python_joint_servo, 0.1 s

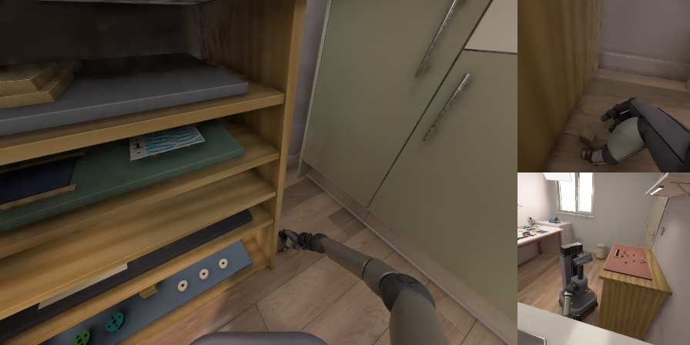R joints 53 39 88 62 -29 -21 -38, 542 -86 34, -15 63 -77, 97 24 0, 32, tips 13 8 105, 13 70 105, 5 37 63, -8 34 55. Torso joints 105. Base. Head 0 40. Camera 136 -1 788, 76 0 -64, 0 -100 0
arm.servo_j([0.927, 0.683, 1.535, 1.075, -0.505, -0.372, -0.666])
arm.gripper.move(0.032)
arm.move_thumb(0.013, 0.008, 0.105)
arm.move_index(0.013, 0.070, 0.105)
arm.move_middle(0.005, 0.037, 0.063)
arm.move_ring(-0.008, 0.034, 0.055)
torso.move(0.105)
base.move(0.000, 0.000, 0.000)
head.move(0.000, 0.699)

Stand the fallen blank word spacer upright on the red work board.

arm.servo_j([0.899, 0.652, 1.556, 1.036, -0.497, -0.375, -0.696])
arm.gripper.move(0.016)
arm.move_thumb(0.013, 0.021, 0.105)
arm.move_index(0.013, 0.058, 0.105)
arm.move_middle(0.005, 0.036, 0.062)
head.move(0.001, 0.700)
